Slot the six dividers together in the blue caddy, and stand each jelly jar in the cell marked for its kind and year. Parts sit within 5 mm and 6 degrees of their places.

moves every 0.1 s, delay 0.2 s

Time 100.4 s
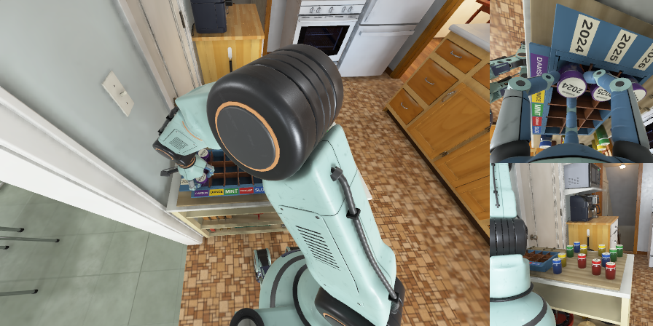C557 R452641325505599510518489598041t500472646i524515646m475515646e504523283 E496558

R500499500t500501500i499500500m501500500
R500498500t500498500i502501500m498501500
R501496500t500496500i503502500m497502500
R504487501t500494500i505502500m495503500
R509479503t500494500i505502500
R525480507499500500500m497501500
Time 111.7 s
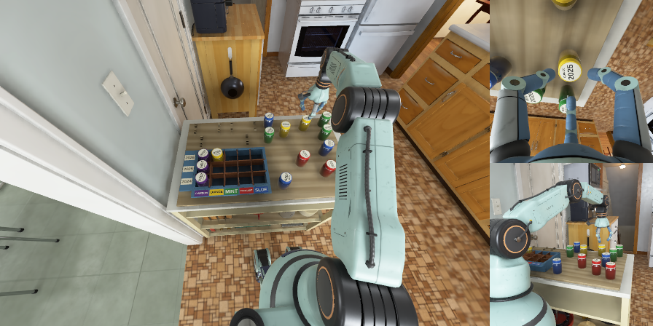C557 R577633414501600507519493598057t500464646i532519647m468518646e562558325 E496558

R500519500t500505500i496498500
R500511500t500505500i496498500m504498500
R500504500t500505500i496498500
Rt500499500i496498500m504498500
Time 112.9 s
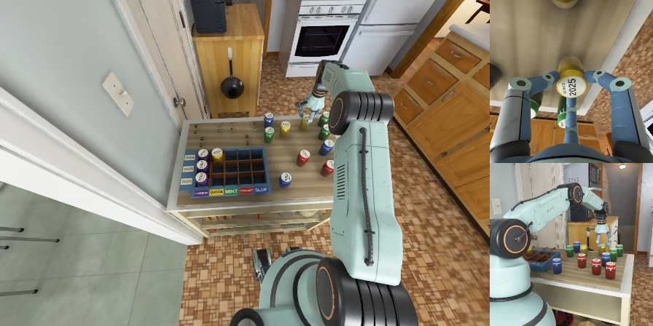C557 R576639413501600507518493598041t500472646i525515646m476514646e562558325 E496558

R478458486
R465471477
R456484471
R454494470
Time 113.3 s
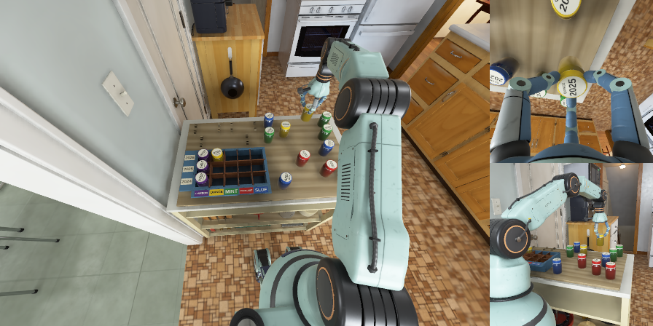C557 R572623410501600507518493598041t500472646i525515646m476514646e559549321 E496558

R454498469
R454499470
R453499470499500501500
R453499469
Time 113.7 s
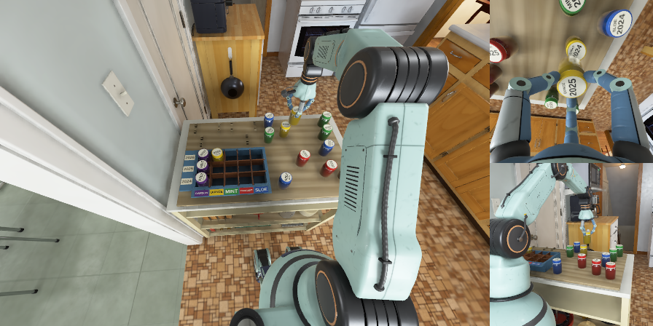C557 R550619396502600507518493598041t500472646i525515646m476514646e548528307 E496558

R453499469
R453499469
R453499469
R453499469
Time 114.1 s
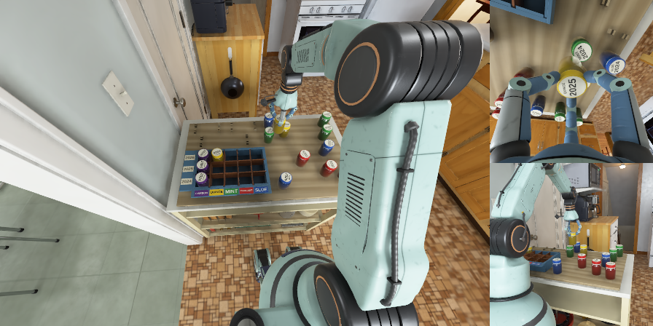C557 R532619384501600507518493598041t500472646i525515646m476514646e542522301 E496558

R453499470
R454499470
R453499469
R453499469
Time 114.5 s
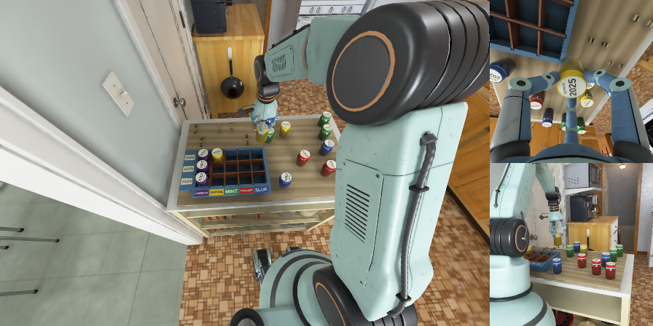C557 R509618369501600507518493598041t500472646i525515646m476514646e533516291 E496558

R453500469
R453500469499500500500
R452500469
R454502470499500501500
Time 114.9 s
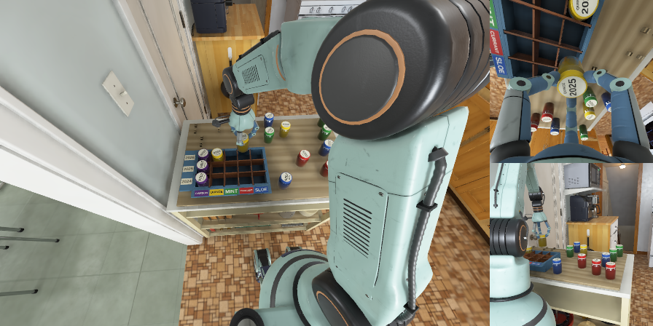C557 R488618355501600507518493598041t500472646i525515646m476514646e526514286 E496558

R460509474
R468517479
R481519487m526487486
R494516496
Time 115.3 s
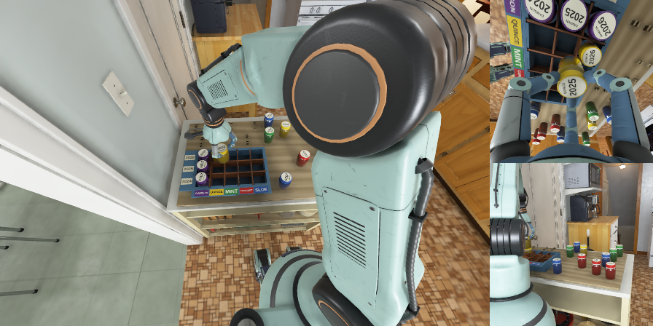C557 R470621343501600506518494598041t500472646i525515646m476514646e518516284 E496558

R500509500
hold
hold
hold
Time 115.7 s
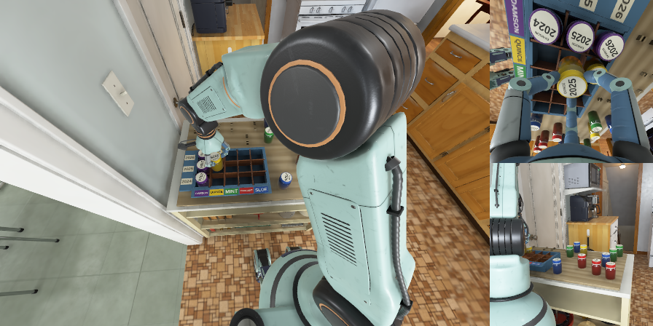C557 R466627340501600506519494598041t500472646i525515646m476514646e516517285 E496558

hold
R500502500i473485485
R499506501
R499509501
R500512500
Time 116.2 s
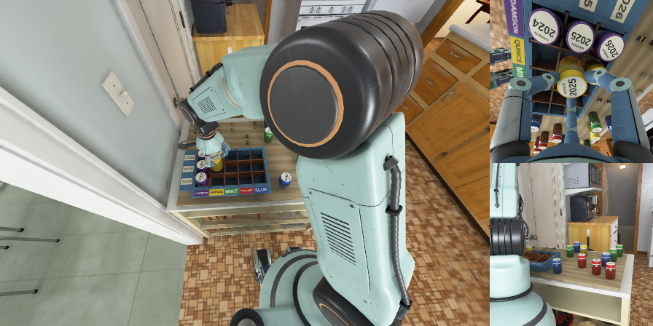C557 R466628341501600506518494598041t500472646i525515646m476514646e516518286 E496558

R500517500
R500521500
R500520500
R501516499
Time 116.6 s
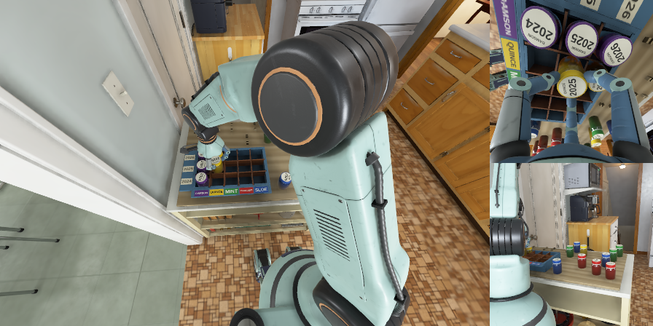C557 R466636341501600506518494598041t500472646i525515646m476514646e514521288 E496558

R500510499
R500505500
R500502500
hold
